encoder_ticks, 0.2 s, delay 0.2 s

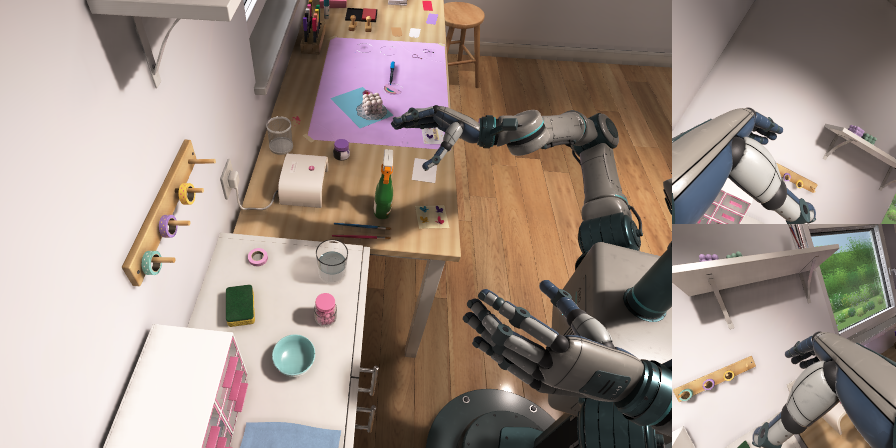R joints 139 83 80 133 -104 -64 134, 513 -185 399, 67 63 -38, 74 -59 33, 93, tips 15 -10 122, 21 103 119, 4 105 123, -13 105 119, -28 102 98. L joints 152 90 110 128 -66 -85 130, 318 238 570, 71 -70 -14, -69 -62 -38, 93, tips 15 10 122, 21 -103 119, 4 -105 123, -13 -106 119, -28 -102 98. Torso joints 680. Camera 423 567 1027, 21 -61 -77, -95 -32 0
3624,2991,2963,3562,868,1314,3571,93,15,-10,122,21,103,119,4,105,123,-13,105,119,-28,102,98,3774,3075,3304,3509,1297,1078,3527,93,15,10,122,21,-103,119,4,-105,123,-13,-106,119,-28,-102,98,680

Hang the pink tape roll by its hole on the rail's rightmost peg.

3546,2833,2888,3472,782,1307,3666,93,15,-10,122,21,103,119,4,105,123,-13,105,119,-28,101,98,3774,3075,3304,3509,1297,1079,3526,93,15,10,122,21,-103,119,4,-105,123,-13,-106,119,-28,-102,98,680
